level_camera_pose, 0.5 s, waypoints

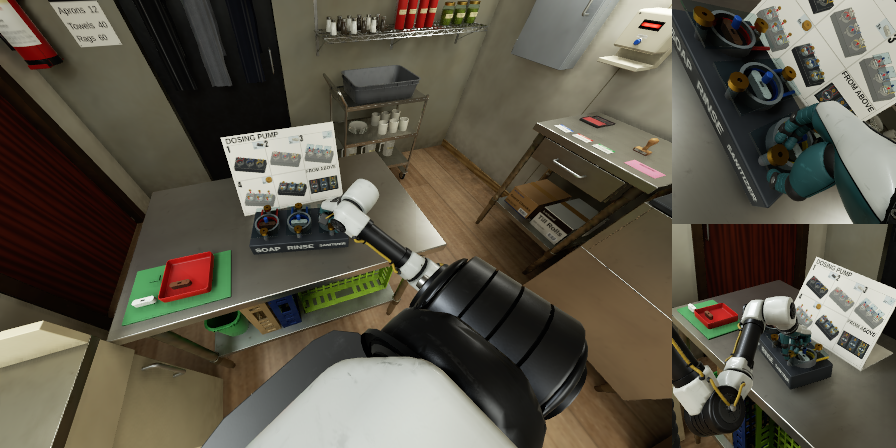R -13 577 477, 2 100 0, -62 1 78, 33, tips 15 23 124, 24 71 125, 7 71 125, -10 40 65, -21 39 58. Base. Head -40 50. Camera 682, 0 77 64, 100 0 0
R497644369502600500438501578033t500500500i500500500m500500500r500500500l500500500 B500500500 E500500

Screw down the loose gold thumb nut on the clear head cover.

R497644369501600500400501494033t500499500i500501500r500500501l500500501
